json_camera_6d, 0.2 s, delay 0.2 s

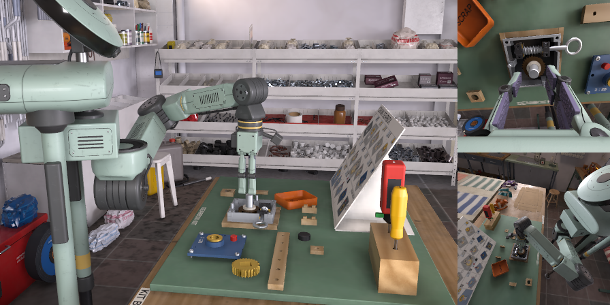R 54 84 1329, 0 97 23, -24 23 -94, 44. Base. Camera 502, -1 -97 -23
{"arm": {"position": [0.054, 0.084, 1.329], "rotation": [0.970, 0.058, -0.237, -0.245, 0.226, -0.943], "gripper": 0.044}, "base": [0.000, 0.000, 0.000]}

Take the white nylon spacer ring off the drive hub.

{"arm": {"position": [0.055, 0.102, 1.334], "rotation": [0.970, 0.049, -0.240, -0.245, 0.229, -0.942], "gripper": 0.044}, "base": [0.000, 0.000, 0.000]}
